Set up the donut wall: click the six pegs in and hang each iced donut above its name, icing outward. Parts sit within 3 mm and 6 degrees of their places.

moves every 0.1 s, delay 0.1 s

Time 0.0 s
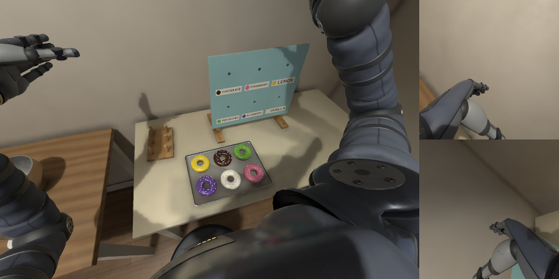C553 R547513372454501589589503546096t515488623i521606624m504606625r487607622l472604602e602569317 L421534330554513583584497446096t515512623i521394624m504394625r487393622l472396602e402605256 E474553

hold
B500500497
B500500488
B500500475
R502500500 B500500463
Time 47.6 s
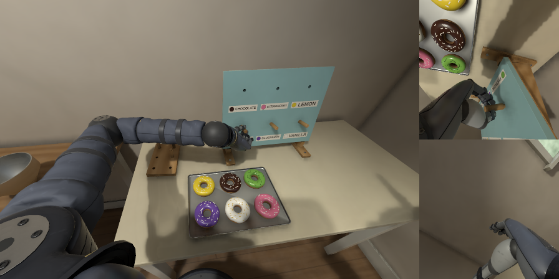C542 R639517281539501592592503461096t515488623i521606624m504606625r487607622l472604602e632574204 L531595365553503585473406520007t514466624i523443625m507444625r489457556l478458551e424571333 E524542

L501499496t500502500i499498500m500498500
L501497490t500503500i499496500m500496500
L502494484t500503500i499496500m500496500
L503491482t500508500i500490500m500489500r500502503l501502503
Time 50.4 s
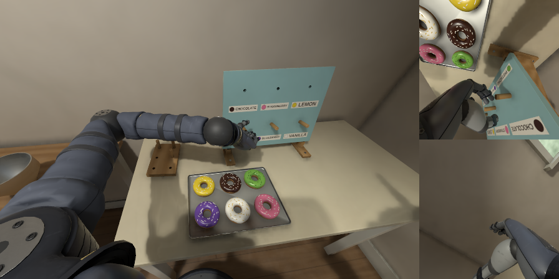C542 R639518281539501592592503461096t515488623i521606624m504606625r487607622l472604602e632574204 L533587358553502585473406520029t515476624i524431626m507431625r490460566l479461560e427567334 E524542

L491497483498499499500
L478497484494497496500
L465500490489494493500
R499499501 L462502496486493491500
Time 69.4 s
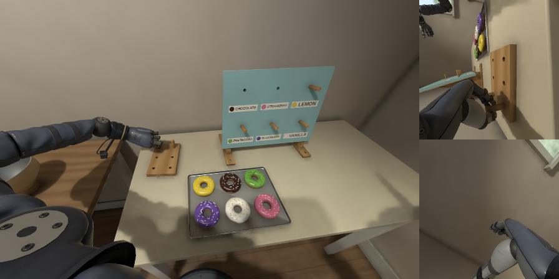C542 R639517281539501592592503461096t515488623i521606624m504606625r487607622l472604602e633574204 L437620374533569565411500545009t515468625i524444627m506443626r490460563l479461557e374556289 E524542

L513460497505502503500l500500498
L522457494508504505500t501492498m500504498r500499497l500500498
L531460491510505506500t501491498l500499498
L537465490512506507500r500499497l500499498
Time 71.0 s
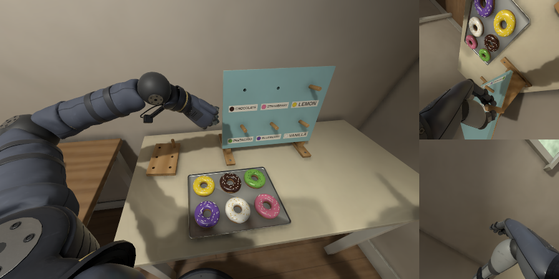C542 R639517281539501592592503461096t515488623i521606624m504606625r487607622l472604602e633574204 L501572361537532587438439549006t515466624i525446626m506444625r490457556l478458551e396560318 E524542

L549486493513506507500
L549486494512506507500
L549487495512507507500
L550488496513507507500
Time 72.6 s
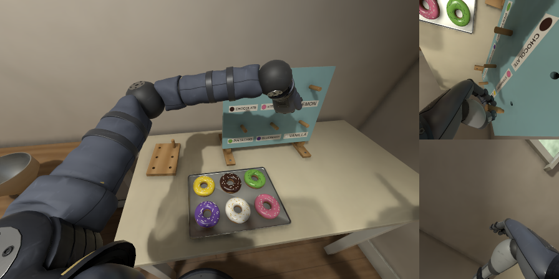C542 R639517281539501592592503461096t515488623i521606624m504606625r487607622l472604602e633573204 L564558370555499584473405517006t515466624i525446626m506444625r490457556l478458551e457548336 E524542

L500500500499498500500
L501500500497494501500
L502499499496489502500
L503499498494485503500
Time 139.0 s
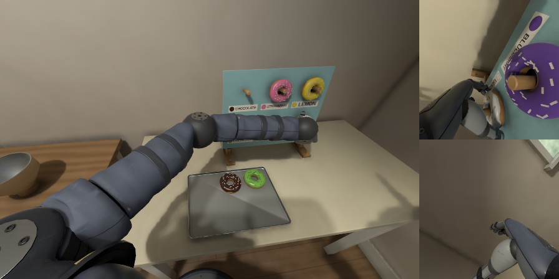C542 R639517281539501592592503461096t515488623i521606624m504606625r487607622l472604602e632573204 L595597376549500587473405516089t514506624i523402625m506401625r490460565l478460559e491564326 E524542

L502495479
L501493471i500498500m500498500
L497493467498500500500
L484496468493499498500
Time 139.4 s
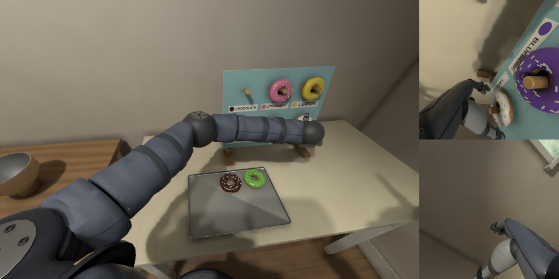C542 R639517281539501592592503461096t515488623i521606624m504606625r487607622l472604602e632573204 L596596369549500587473405516094t515508624i524399625m506399625r490459566l478460559e490563326 E524542

L470498471487497496500
L464500476484496495500
L464501480483496495500
L465502483482497495500
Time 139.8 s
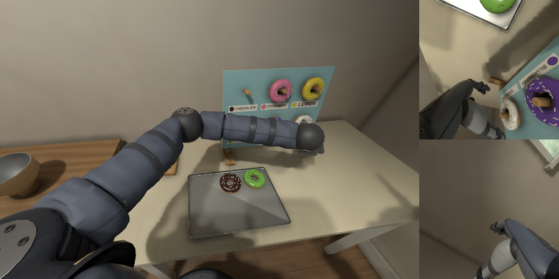C542 R639517281539501592592503461096t515488623i521606624m504606625r487607622l472604602e633574204 L585595356547512587468410530094t515508624i524399625m506399625r490459566l478460559e480563331 E524542

L465503484482497495500
L465504485482496495500
L464504486482496495500
L463504487482496495500e460507505
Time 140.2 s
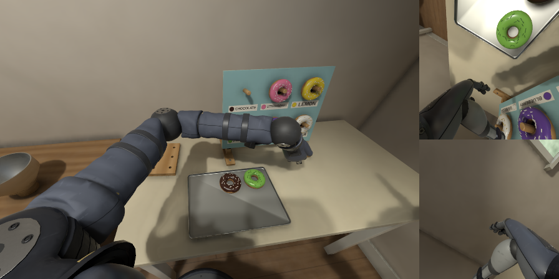C542 R639517281539501592592503461096t515488623i521606624m504606625r487607622l472604602e632574204 L570597348545531584460423550094t515508624i524399625m506399625r490459566l478460559e465567335 E524542

L464505487482496495500
L464506487482497495500
L464507487482497495500
L464507488482496495500
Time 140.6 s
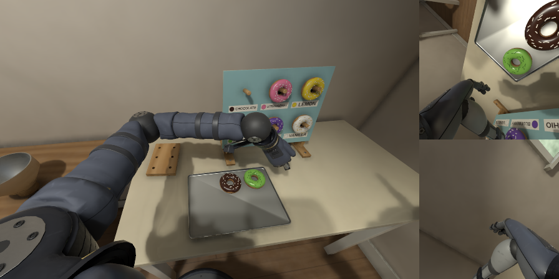C542 R639517281539501592592503461096t515488623i521606624m504606625r487607622l472604602e632574204 L555599341544549575451442566094t515508624i524399625m506399625r490459566l478460559e448571336 E524542

L464508489482496495500
L464509489482497495500
L464510489482497495500
L465512490482496495500
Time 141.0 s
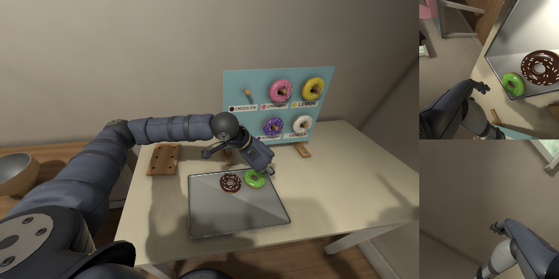C542 R639517281539501592592503461096t515488623i521606624m504606625r487607622l472604602e632574204 L541603336544562564445463574094t515508624i524399625m506399625r490459566l478460559e429576333 E524542

L465514490482496495500
L465519490483497495500
L467523491485498495500
L477525494490498497500
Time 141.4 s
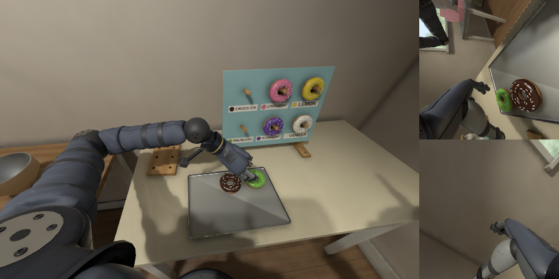C542 R639517281539501592592503461096t515488623i521606624m504606625r487607622l472604602e632574204 L526609331547574548439488578094t515508624i524399625m506399625r490459566l478460559e410579324 E524542

L488524497495499499500
L496516498
hold
hold
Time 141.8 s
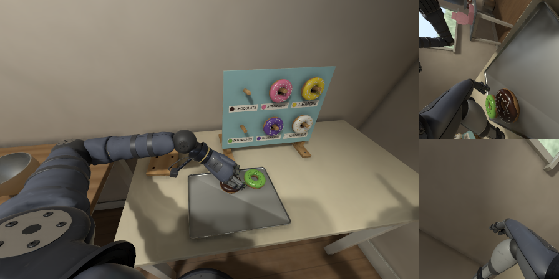C542 R639517281539501592592503461096t515488623i521606624m504606625r487607622l472604602e633573204 L517619328549578539437501578094t515508624i524399625m506399625r490459566l478460559e402581318 E524542

hold
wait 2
L501499501
hold
hold
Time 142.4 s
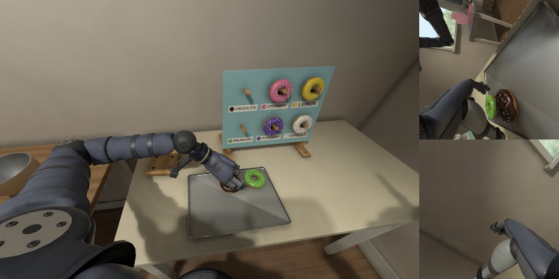C542 R639517281539501592592503461096t515488623i521606624m504606625r487607622l472604602e633574204 L517619328549578539437500578094t515508624i524399625m506399625r490459566l478460559e402581319 E524542

hold
L500508498
L500516497
L500521498
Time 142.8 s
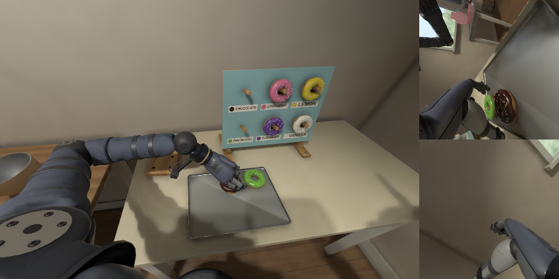C542 R639517281539501592592503461096t515488623i521606624m504606625r487607622l472604602e633573204 L517622328549578539437500578094t515508624i524399625m506399625r490459566l478460559e403582318 E524542

L499521499e500504498
L499515500
L500509500
hold
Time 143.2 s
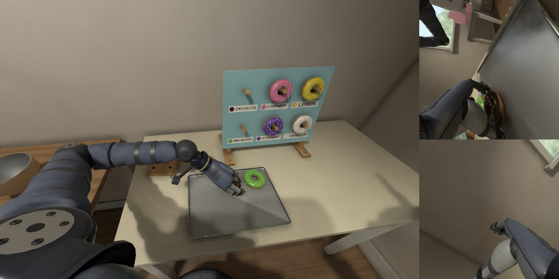C542 R639518281539501592592503461096t515488623i521606624m504606625r487607622l472604602e632574204 L517629328549578540437500578094t515508624i524399625m506399625r490459566l478460559e403584317 E524542

hold
hold
Lt500490500i500509500m500508500
Lt500487500i500512500m500512500
Lt500488500i500511500m500512500
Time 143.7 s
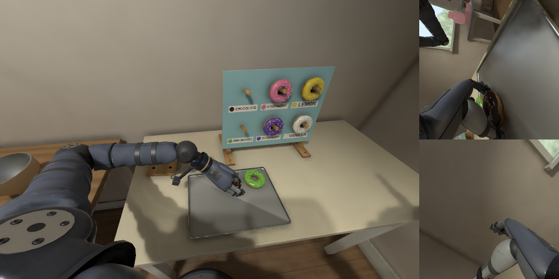C542 R639518281539501592592503461096t515488623i521606624m504606625r487607622l472604602e632574204 L517630328549578539437500578084t516503625i523404626m506403626r490459566l478460559e403585317 E524542

Lt499490500i500510500m500512500
Lt500496501i500501501m500499500
Lr500500498l501500498
Lr500500497
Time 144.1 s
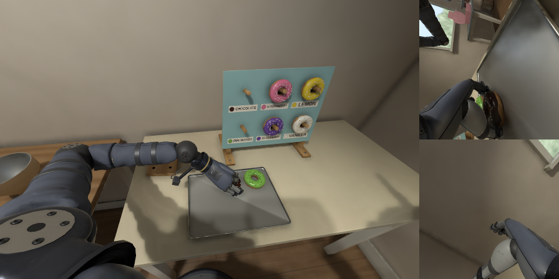C542 R639518281539501592592503461096t515488623i521606624m504606625r487607622l472604602e632574204 L517630328549578539437500578074t515498624i524409626m506410626r490459566l478460559e403585317 E524542

Lt500495500i500502500m500501500l501500497
L500495500t500496500i500503500r500500497
L500484500r500499498l500500498
L501472502504501501500r500499498
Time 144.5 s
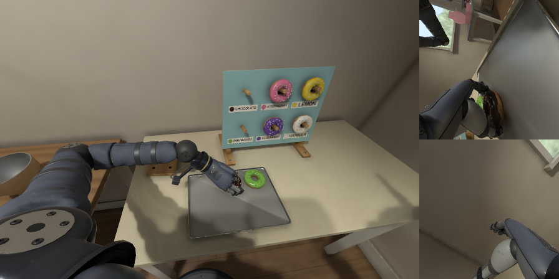C542 R639518281539501592592503461096t515488623i521606624m504606625r487607622l472604602e632574204 L517628327549578539437500578073t515496625i524408626m506408626r490460562l479460556e403584317 E524542

L503463504510502503500
L505461505514502504500
L506465506516503505500
L507469507517503505500
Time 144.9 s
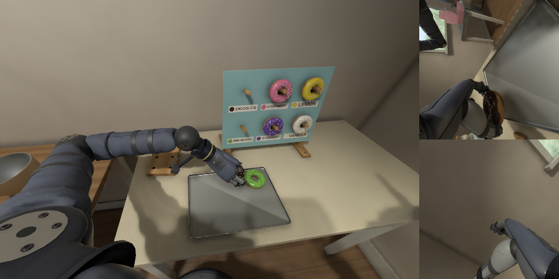C542 R639518281539501592592503461096t515488623i521606624m504606625r487607622l472604602e632574204 L519613330547573550439485578072t516496625i524408626m506409626r490459561l479460555e405579321 E524542

L507470508517503505500
L507471509517504505500
L507471509518504505500
L507472509518503505500
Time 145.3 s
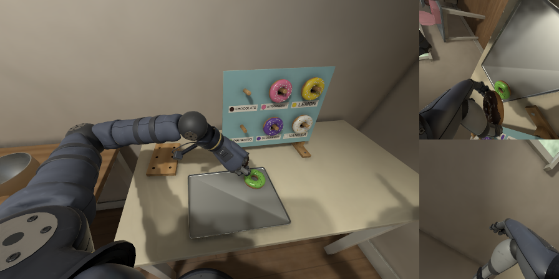C542 R639518281539501592592503461096t515488623i521606624m504606625r487607622l472604602e633574204 L521601333545563563445464575072t516496625i524408626m506409626r490459561l479460555e412574326 E524542

L507472510517503505500
L507472511517503505500e515481510
L507472511517503505500i499503500
L507473512518503505500
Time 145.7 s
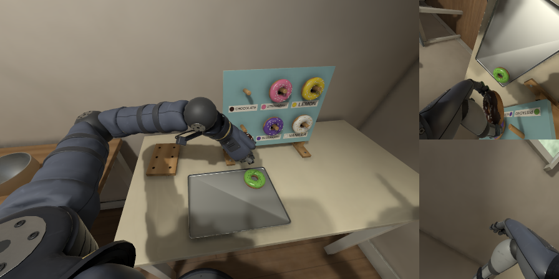C542 R639517281539501592592503461096t515488623i521606624m504606625r487607622l472604602e633573204 L525586339544546577453439563072t516496625i524408626m506409626r490459561l479460555e419566331 E524542

L507473513518504505500
L507474513517504505500
L507474514517503505500
L507475516517503505500
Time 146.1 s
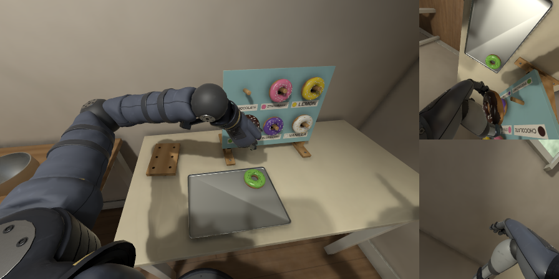C542 R639517281539501592592503461096t515488623i521606624m504606625r487607622l472604602e633573204 L528574345546528584461421547071t515496625i523409626m506409626r490459561l479460555e425559334 E524542

L507475516517503505500
L506475519517503505500m500501500
L506475523517503504500
L505479526514503503500
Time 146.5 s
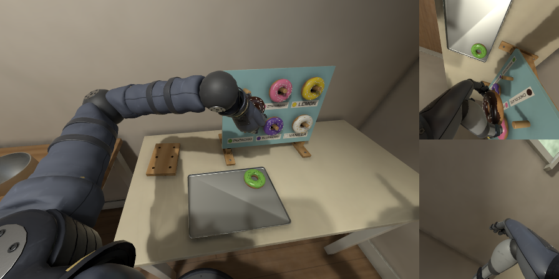C542 R639517281539501592592503461096t515488623i521606624m504606625r487607622l472604602e632573204 L531562353548509587470408527071t515495625i523409626m506409626r490459561l479460555e430553335 E524542

L503488526508502502500
L500495520504501501500
L499498510
hold
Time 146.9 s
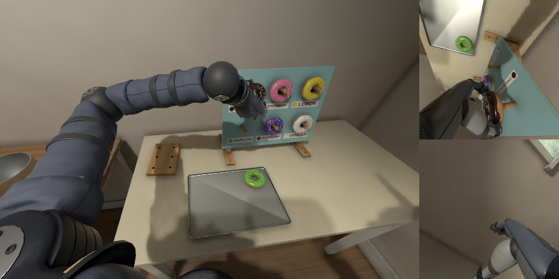C542 R639517281539501592592503461096t515488623i521606624m504606625r487607622l472604602e633573204 L532557363550501586473405517071t515495625i523409626m506409626r490459561l479460555e430551335 E524542

hold
hold
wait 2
L499501499
hold
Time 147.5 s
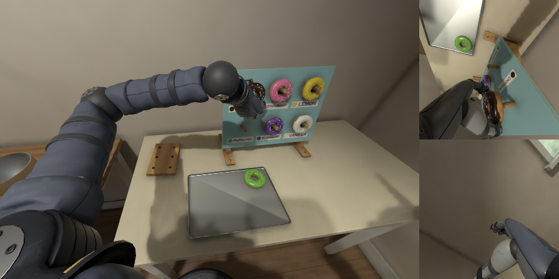C542 R639517281539501592592503461096t515488623i521606624m504606625r487607622l472604602e633573204 L532557363550501586473405517071t515495625i523409626m506409626r490459561l479460555e429551335 E524542

hold
hold
L499500509t500498500i500501500
L498502518500501500500t500499500
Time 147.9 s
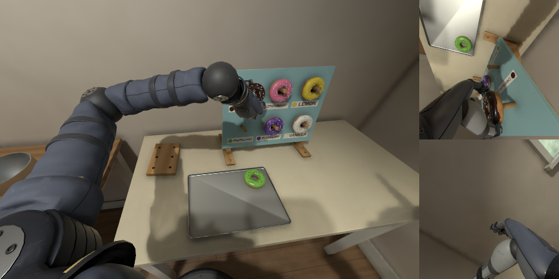C542 R639517281539501592592503461096t515488623i521606624m504606625r487607622l472604602e633573204 L532558363550501586473405517071t515495625i523409626m506409626r490459561l479460555e429551335 E524542

L497504523r500500501l500500501
L497505523
L498508519m500500499r500500502
L498509514l501500501
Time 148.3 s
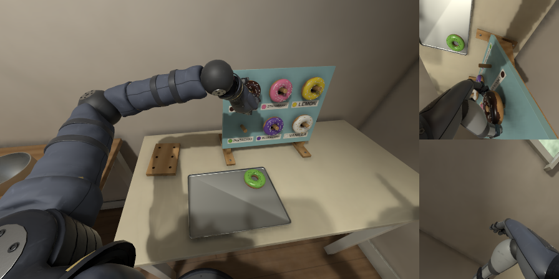C542 R639517281539501592592503461096t515488623i521606624m504606625r487607622l472604602e633573204 L531559373551501586473405517071t515495625i523409626m506409626r490459562l478460556e427553334 E524542

L499506507t501500500
Lt500499500
L500501500r500501501l500500501
hold
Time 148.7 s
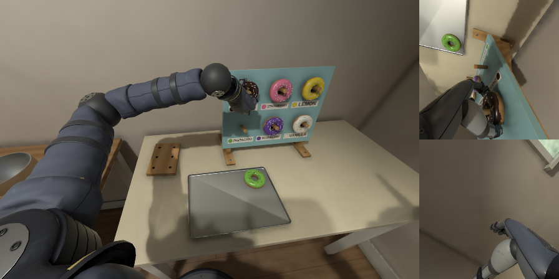C542 R639517281539501592592503461096t515488623i521606624m504606625r487607622l472604602e633573204 L530562375551501586473405517072t515497624i523410626m506409625r490459563l479460557e426555334 E524542

Li500499500
Lt500501500i500498500m500498501r500500501l500500501
Lt500505500i500494500m500495501r500500502l500500501
Lt500508500i500493500m500493500l500500502
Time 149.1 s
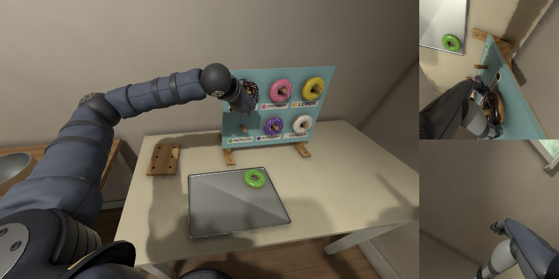C542 R639517281539501592592503461096t515488623i521606624m504606625r487607622l472604602e633573204 L530562375551501586473405517074t515498624i523409626m506408625r490460564l479460558e426555334 E524542

Li500494500m500494500
hold
hold
hold
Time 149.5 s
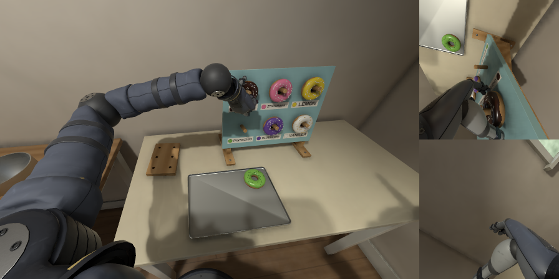C542 R639517281539501592592503461096t515488623i521606624m504606625r487607622l472604602e633573204 L530562375551501586473405517088t515505624i523402626m506402626r490460566l478460560e426555334 E524542

L499500500502502500500
L499500500504504500500
L498500501505505499500
L498500501504505499500
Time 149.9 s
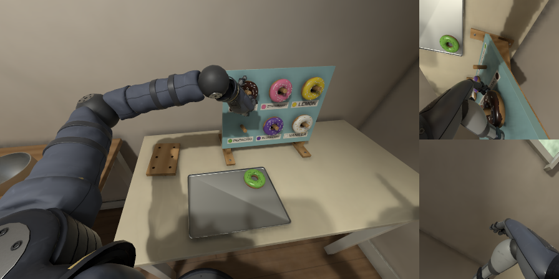C542 R639517281539501592592503461096t515488623i521606624m504606625r487607622l472604602e633573204 L530562375554498584474405515088t515505624i523402626m506402626r490460566l478460560e425555334 E524542

L498500500503503500500
L500499500
L500500500500500500500
hold
Lt500496500i500503500m500504500
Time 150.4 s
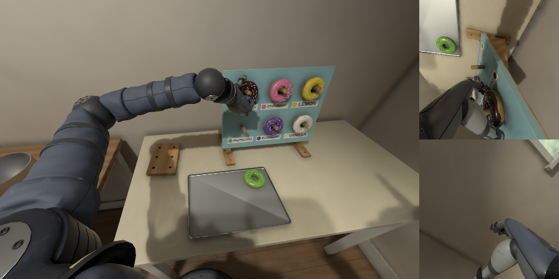C542 R639517281539501592592503461096t515488623i521606624m504606625r487607622l472604602e632573204 L530562376557495582474404512088t515505624i523402626m506402626r490460566l478460560e422556333 E524542

Lt500488500i500511500m500511500
Lm500511500
Lt500489500i500510500m500511500
Lt500498501i500498500m500499500
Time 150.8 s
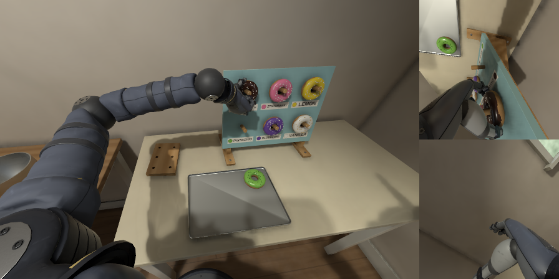C542 R639517281539501592592503461096t515488623i521606624m504606625r487607622l472604602e633573204 L530562376557495582474404512074t515498624i523409626m506410626r490460566l478460560e423556333 E524542

L500499500t500497501r500500498l500500498
Lr500500497
Lt500496500i500503500m500503500l501500497
Li500503500r500500497
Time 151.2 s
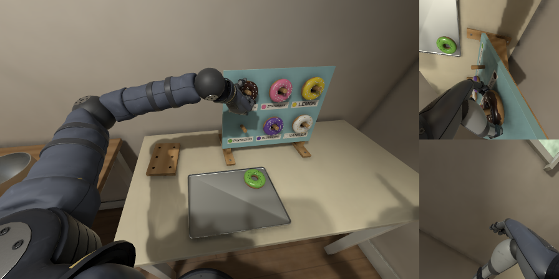C542 R639517281539501592592503461096t515488623i521606624m504606625r487607622l472604602e633573204 L530561376557495582474404512075t515497625i524406626m506408626r490460564l478460558e423556333 E524542

L501497497498498500500r500499498l500499498
L501494495496496500500i500501500
L502494493496494501500
L502496493496494501500
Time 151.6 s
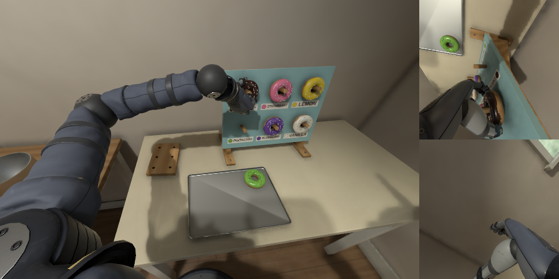C542 R639517281539501592592503461096t515488623i521606624m504606625r487607622l472604602e633573204 L530560374554498584473405515073t515497625i524408625m506409626r490459561l478460556e424555333 E524542

L502498496497496500500i500502500l501500499
hold
hold
hold
L499500502501502500500
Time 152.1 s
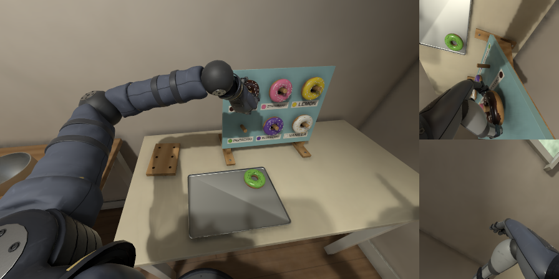C542 R639517281539501592592503461096t515488623i521606624m504606625r487607622l472604602e632573204 L530560373550501587473405517072t515496625i524408625m506409626r490459561l479459555e427554334 E524542

L499502504502503500500t500498500i500501500l500500501
L499505506502503500500t500499500l500501501
L499507505m500501499r499500501
L499505503l500501501
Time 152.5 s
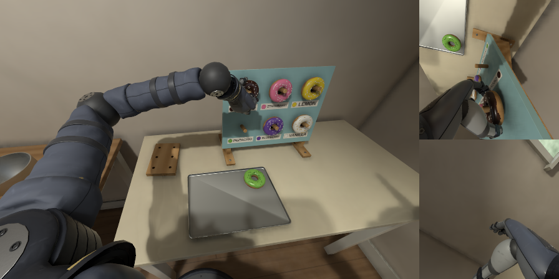C542 R639517281539501592592503461096t515488623i521606624m504606625r487607622l472604602e633573204 L530560375553499585473405516072t515496625i524408625m506409626r490459561l479460555e426555334 E524542

Li500500501r500500501l500500501
Lt500499500r500500501
Lr500500501
Li500500499l501500501
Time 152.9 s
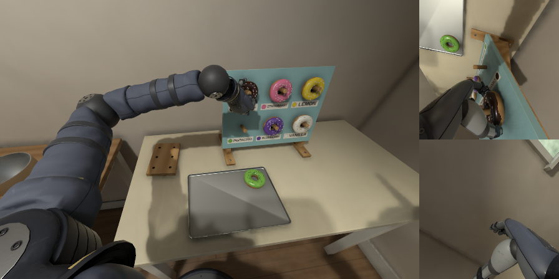C542 R639517281539501592592503461096t515488623i521606624m504606625r487607622l472604602e633573204 L530562375553499585473405515073t515497625i524408626m506410625r490459562l478460557e425555334 E524542

Lt500501500i500498499m500498500r500500501
Lt500504500i500495499m500494500r500500502l500500502
Lt500507500i500494500m500492501r500500502
Li500495500m500493500r500500502
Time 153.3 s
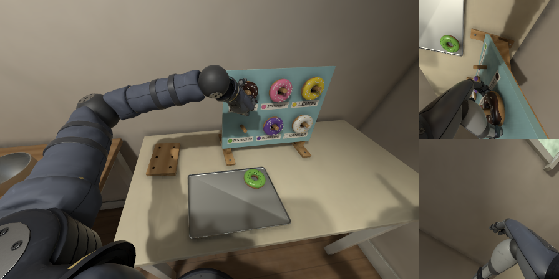C542 R639517281539501592592503461096t515488623i521606624m504606625r487607622l472604602e633573204 L530562375553499585473405516076t515499624i524406625m506408625r490459564l479460558e425555334 E524542

Ll500500501
Lr500501501
Ll501501501
hold
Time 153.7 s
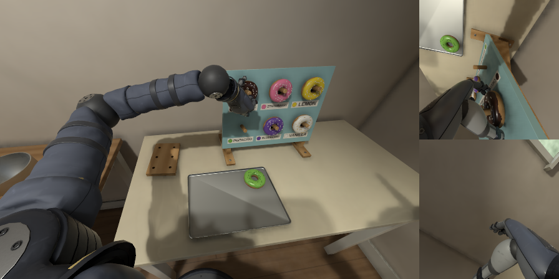C542 R639517281539501592592503461096t515488623i521606624m504606625r487607622l472604602e633573204 L530562375553499585474405516088t515505624i524402625m507402625r490459565l478460559e425555334 E524542

hold
L501498490t500503500i500497500m500498500
L503496479
L505495470499500499500i500498500e505491501
L506498466497499499500e509492502
